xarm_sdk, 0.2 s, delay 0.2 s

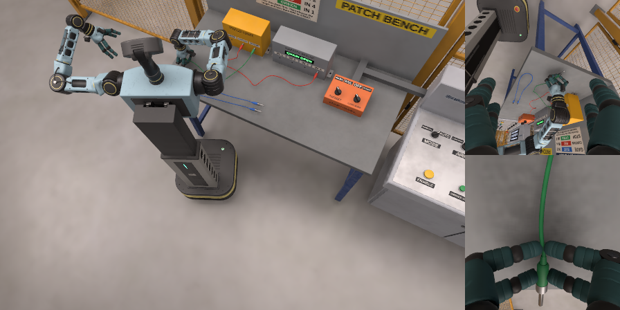R 455 23 916, 0 1 -100, -90 44 0, 0, tips 19 -7 110, 19 9 109, -19 12 109, -19 -12 108. L 365 333 1203, 2 -52 -85, 100 4 0, 112, tips 19 66 131, 19 -66 131, -19 -66 131, -19 66 131. Base. Camera -737 -539 2659, 32 13 -94, 6 -99 -12
right.set_servo_cartesian([455.3, 22.6, 915.5, -179.9, 0.4, -116.2])
right.set_gripper_position(1)
right.move_thumb(18.6, -7.3, 109.6)
right.move_index(18.6, 9.1, 109.4)
right.move_middle(-18.6, 12.0, 108.9)
right.move_ring(-18.6, -12.4, 108.5)
left.set_servo_cartesian([364.7, 332.6, 1203.2, -179.8, 31.6, 92.6])
left.set_gripper_position(850)
left.move_thumb(18.6, 66.1, 131.1)
left.move_index(18.6, -66.1, 131.1)
left.move_middle(-18.6, -66.0, 131.1)
left.move_ring(-18.6, 66.1, 131.0)
base.move(0.0, 0.0, 0.0)

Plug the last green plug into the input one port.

right.set_servo_cartesian([455.1, 22.7, 943.4, -180.0, 0.2, -116.2])
right.set_gripper_position(0)
right.move_thumb(18.6, -1.4, 105.9)
right.move_index(18.6, 0.8, 103.7)
right.move_middle(-18.6, 4.5, 104.3)
right.move_ring(-18.6, -5.4, 104.0)
left.set_servo_cartesian([364.6, 332.5, 1203.3, -179.8, 31.5, 92.6])
left.move_thumb(18.6, 66.1, 131.0)
left.move_index(18.6, -66.1, 131.0)
left.move_middle(-18.6, -66.1, 131.0)
left.move_ring(-18.6, 66.2, 131.0)
